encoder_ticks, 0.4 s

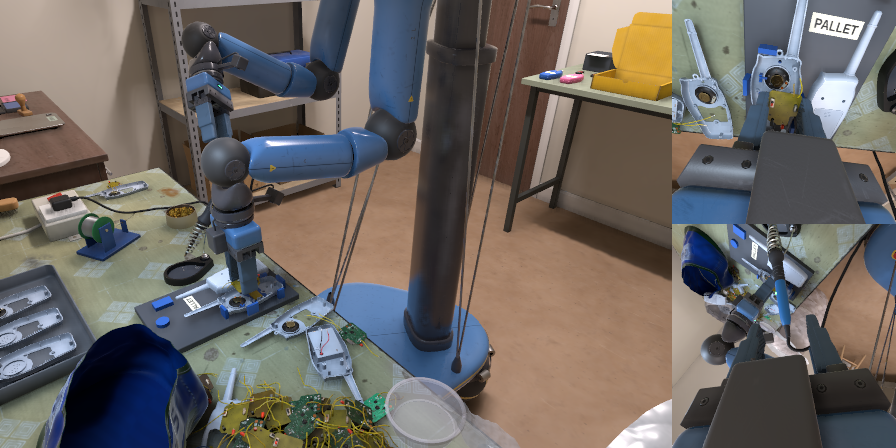R joints -27 10 108 41 -101 63, 407 113 231, -12 67 -74, -41 -71 -57, 50. L joints 25 -5 104 1 -101 4, 368 346 53, -2 -3 -100, 48 -88 1, 35. Torso joints 663. Base. Camera 301 1057 552, -12 -87 -49, -99 14 0
1742,2165,3280,2518,904,2769,50,2334,1988,3236,2059,900,2088,35,663,0,0,2048

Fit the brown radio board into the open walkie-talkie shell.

1742,2164,3281,2517,904,2769,50,2346,1937,3271,2051,936,2093,33,663,0,0,2048
